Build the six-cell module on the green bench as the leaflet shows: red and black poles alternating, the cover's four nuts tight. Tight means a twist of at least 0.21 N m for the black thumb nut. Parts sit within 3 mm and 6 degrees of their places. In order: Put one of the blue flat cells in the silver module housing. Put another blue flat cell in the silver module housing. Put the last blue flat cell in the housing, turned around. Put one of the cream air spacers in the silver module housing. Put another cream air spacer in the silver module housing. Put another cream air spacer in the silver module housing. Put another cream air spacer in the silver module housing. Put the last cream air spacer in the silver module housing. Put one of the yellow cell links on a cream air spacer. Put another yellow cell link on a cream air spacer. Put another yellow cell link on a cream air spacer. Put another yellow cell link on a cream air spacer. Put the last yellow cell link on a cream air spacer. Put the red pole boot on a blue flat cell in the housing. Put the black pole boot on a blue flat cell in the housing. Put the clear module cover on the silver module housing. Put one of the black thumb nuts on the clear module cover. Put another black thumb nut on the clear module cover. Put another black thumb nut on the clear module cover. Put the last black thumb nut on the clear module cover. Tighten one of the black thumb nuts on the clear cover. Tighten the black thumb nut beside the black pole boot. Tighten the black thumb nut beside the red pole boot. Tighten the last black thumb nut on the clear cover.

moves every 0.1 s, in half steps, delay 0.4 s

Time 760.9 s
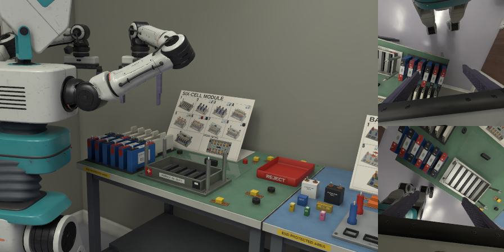C513 R455569617500600500598500482128e492516553 L393572646500600500402500518128e320521651

hold
B500500498
B500500494
B500500488
B500500481
B500500475
B500500469
B500500464
R502500498 L502500500 B500500458
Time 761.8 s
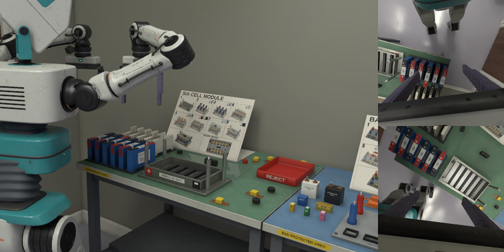C513 R457569613500600500598500479128e492516548 L396572645500600500402500521128e323521652

B500500453
B500500448
L500500498 B500500443
B500500439
B500500435
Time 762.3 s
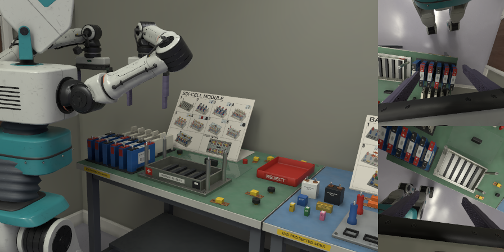C513 R465569598500600500593500465128e489516529 L409572639500600500407500536128e338521657

B500500431
B500500427
B500500425
R500500498 B500500422
B500500420
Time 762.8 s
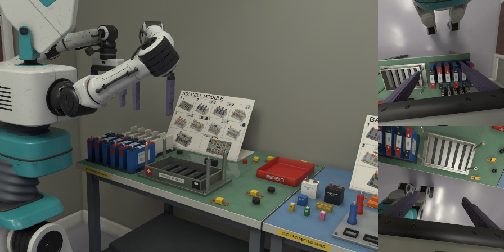C513 R472569570500600500581500441128e478516499 L429572623500600500419500559128e362521660

B500500419
B500500418
B500500417
B500500417
B500500417
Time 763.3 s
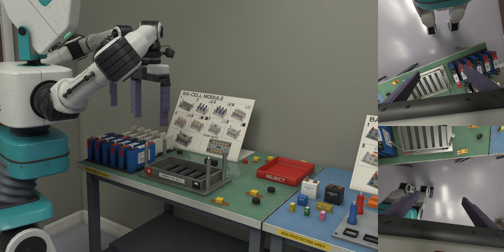C513 R471569539500600500561500421128e455516467 L444572603500600500439500579128e393521655

B500500417
B500500419
B500500421
B500500423
B500500425
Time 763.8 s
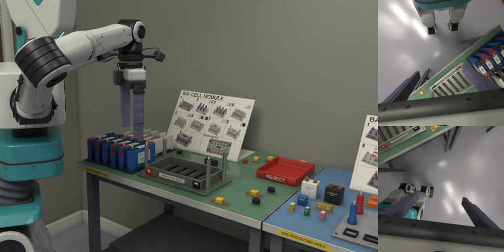C513 R459569505500600500533500406128e421516442 L454572574500600500467500594128e422521640

B500500428
B500500431
B500500435
R500500502 B500500440
B500500444
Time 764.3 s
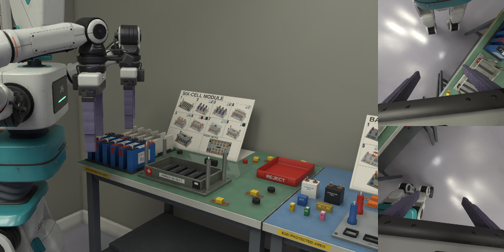C513 R439569480500600500504500400128e385516430 L454572547500600500496500600128e443521619

B500500448
B500500454
B500500459
B500500464
B500500470
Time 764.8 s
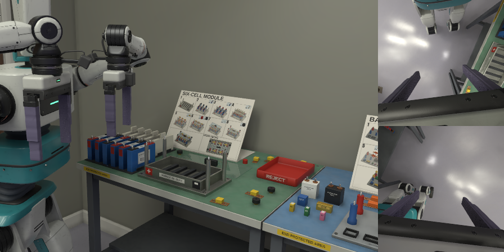C513 R418569463500600500479500402128e355516428 L449572525500600500521500598128e455521599

R502500500 B500500477
L502500502 B500500482
B500500488
hold
B504500503
